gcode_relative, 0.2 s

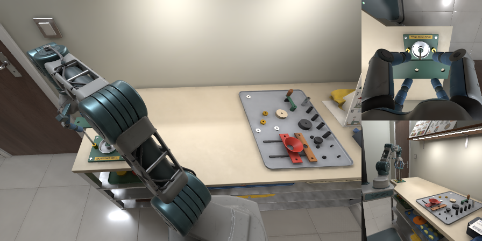R 440 482 213, -1 -1 -100, 71 70 -1, 73, tips 0 -45 157, 45 0 157, 0 47 157, -47 0 157. Base. Head -3 52. Camera 16 160 730, 62 -3 -78, -5 -100 0

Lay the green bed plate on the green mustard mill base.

G91 G1 X0.2 Y4.9 Z-3.0 A0.0 B0.0 C0.3 S57.6
